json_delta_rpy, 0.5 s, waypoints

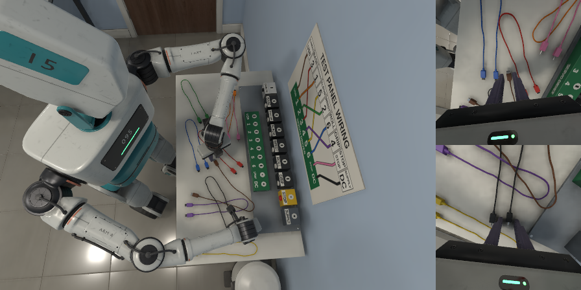R 584 -78 13, 0 0 -100, 66 76 0, 33. L 353 162 59, 0 0 -100, 57 82 0, 24. Base. Camera 503 -131 1069, -15 33 -93, 90 43 1

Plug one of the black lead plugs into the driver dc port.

{"right": {"position": {"x": 0.1, "y": -0.1, "z": 0.3}, "grip": 0.00}, "left": {"position": {"x": -0.1, "y": 0.0, "z": 0.1}}, "base": {"forward": 0.1, "left": 0.0, "turn_left": 0.0}}
